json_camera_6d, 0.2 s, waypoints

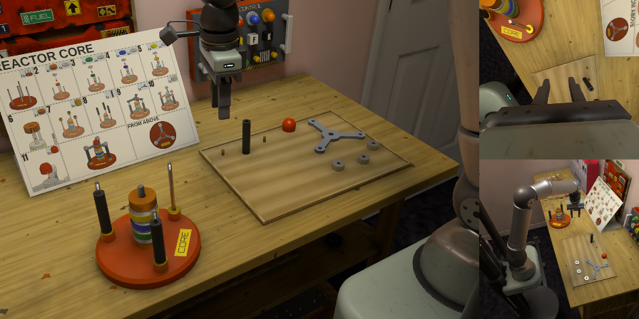R -36 -99 865, -1 82 58, -31 -55 78, 37. Base. Camera 1479, 1 -82 -58
{"arm": {"position": [-0.036, -0.099, 0.865], "rotation": [-0.952, 0.168, -0.256, -0.306, -0.552, 0.775], "gripper": 0.037}, "base": [0.000, 0.000, 0.000]}

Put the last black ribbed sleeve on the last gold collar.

{"arm": {"position": [-0.016, -0.112, 0.914], "rotation": [-0.966, 0.141, -0.218, -0.259, -0.559, 0.787], "gripper": 0.037}, "base": [0.000, 0.000, 0.000]}
